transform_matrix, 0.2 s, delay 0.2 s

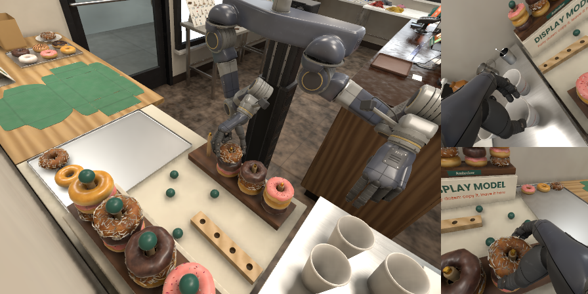R 367 106 123, 31 39 -87, 78 -62 0, 77, tips 15 0 125, 24 92 125, 6 92 126, -10 42 57, -21 41 52. L 375 485 258, 0 0 -100, -100 1 0, 39, tips 15 -20 125, 24 -74 125, 6 -74 125, -10 -40 66, -21 -39 59. Base. Camera 868 415 689, -60 -42 -68, -64 76 9
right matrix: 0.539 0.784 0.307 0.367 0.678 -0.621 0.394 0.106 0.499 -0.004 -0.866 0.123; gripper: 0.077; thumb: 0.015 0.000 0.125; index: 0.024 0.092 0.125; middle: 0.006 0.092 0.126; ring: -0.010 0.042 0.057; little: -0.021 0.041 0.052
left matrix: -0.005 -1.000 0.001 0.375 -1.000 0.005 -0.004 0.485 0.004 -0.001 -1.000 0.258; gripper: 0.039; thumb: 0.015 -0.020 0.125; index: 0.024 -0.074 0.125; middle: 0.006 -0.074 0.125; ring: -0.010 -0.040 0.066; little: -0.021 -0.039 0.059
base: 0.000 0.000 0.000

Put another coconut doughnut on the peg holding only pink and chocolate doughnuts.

right matrix: 0.540 0.784 0.306 0.367 0.678 -0.620 0.394 0.106 0.498 -0.005 -0.867 0.114; gripper: 0.062; thumb: 0.015 0.005 0.126; index: 0.024 0.088 0.126; middle: 0.006 0.091 0.126; ring: -0.010 0.042 0.058
left matrix: -0.005 -1.000 0.001 0.375 -1.000 0.005 -0.003 0.485 0.003 -0.001 -1.000 0.258; little: -0.022 -0.039 0.059
